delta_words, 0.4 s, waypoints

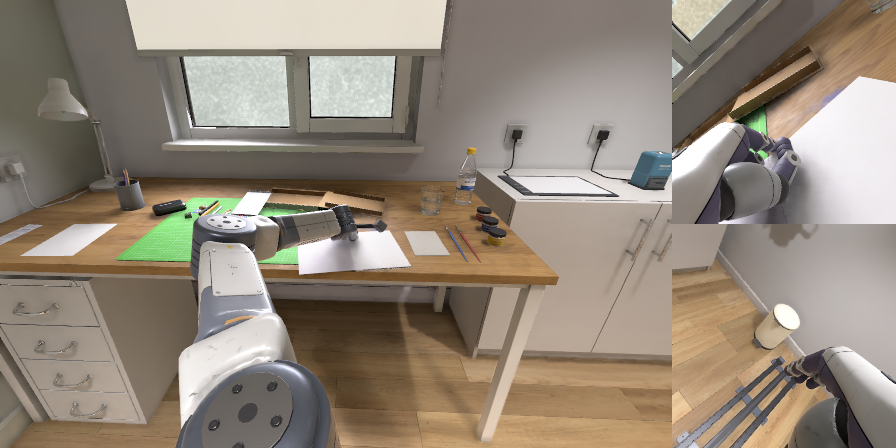R 572 170 -25, 0 100 0, 96 0 29, 96, tips 15 -12 123, 21 106 124, 4 106 125, -13 107 122, -28 104 102. L 34 480 850, 2 95 32, -6 32 -95, 0, tips 40 -78 93, 16 -108 123, 6 -43 74, -10 -40 67, -21 -38 62. Base. Head 73 26. Camera 470, 0 43 90, 100 0 0

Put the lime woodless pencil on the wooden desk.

R right 0 L left 14 up 31 away 5 tipnear 2 cw 12t500500500i500503501m500500500r500500500l500500500 B500500500
